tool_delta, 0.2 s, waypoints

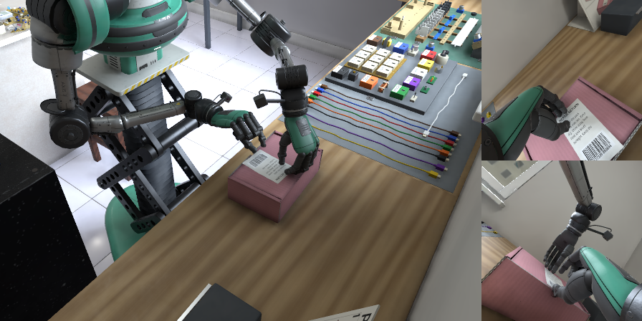R 58 673 813, 58 61 -54, 52 -79 -33, 13, tips 14 26 124, 15 66 126, 6 44 74, -10 40 66, -21 39 60. L 128 679 744, -24 96 11, -58 -24 78, 14, tips 15 -32 124, 21 -61 126, 4 -61 125, -12 -61 122, -28 -63 109. Base. Camera 1535, 1 67 75, 100 -2 0

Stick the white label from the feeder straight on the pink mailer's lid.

R500500503500500500498t500502500i500499500m500500500r500500500l499500499 L498500508498500500504t500499500i500500500m500492504r500499500l500499500 B500500500
